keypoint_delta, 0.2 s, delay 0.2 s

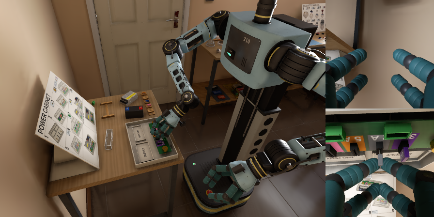R -18 671 630, -68 67 -30, 34 -7 -94, 0, tips 18 -7 130, 19 8 130, -19 4 130, -19 -5 130. L 167 582 312, -76 64 -11, 14 0 -99, 30, tips 19 23 131, 19 -23 131, -19 -24 131, -19 23 131. Base. Camera 733, 1 64 77, 100 -2 0

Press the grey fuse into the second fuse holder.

R500508500t500526483i500460466m500463468r500536469 L500500500499500505500500496t500500500i500500500m500500500r500500500 B500500500
